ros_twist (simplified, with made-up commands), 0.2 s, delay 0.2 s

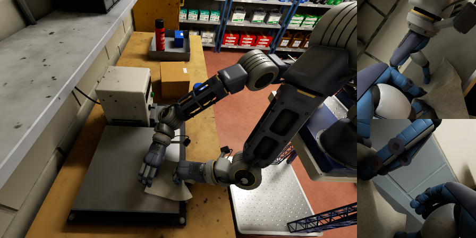R 859 242 88, 19 54 -82, 27 77 57, 40, tips 12 13 104, 18 66 105, 3 66 105, -10 66 102. L 769 235 103, 31 -5 -95, -94 14 -32, 0, tips 11 -31 103, 18 -39 105, 3 -38 106, -11 -39 102. Camera 794 441 618, -3 -66 -75, -100 -2 5

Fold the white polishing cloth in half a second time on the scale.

right_twist: {linear: {x: 0.065, y: -0.024, z: -0.004}, angular: {x: 0.00, y: -0.04, z: -0.21}}
right_gripper: {position: 0.047}
right_thumb: {thumb_x: 0.000, thumb_y: 0.000, thumb_z: 0.000}
right_index: {index_x: 0.000, index_y: 0.000, index_z: 0.000}
right_middle: {middle_x: 0.000, middle_y: 0.000, middle_z: 0.000}
right_ring: {ring_x: 0.000, ring_y: 0.000, ring_z: 0.000}
left_twist: {linear: {x: 0.051, y: -0.007, z: -0.034}, angular: {x: 0.03, y: 0.19, z: -0.16}}
left_gripper: {position: 0.000}
left_thumb: {thumb_x: 0.000, thumb_y: 0.000, thumb_z: 0.000}
left_index: {index_x: 0.000, index_y: 0.000, index_z: 0.000}
left_middle: {middle_x: 0.000, middle_y: 0.000, middle_z: 0.000}
left_ring: {ring_x: 0.000, ring_y: 0.000, ring_z: 0.000}
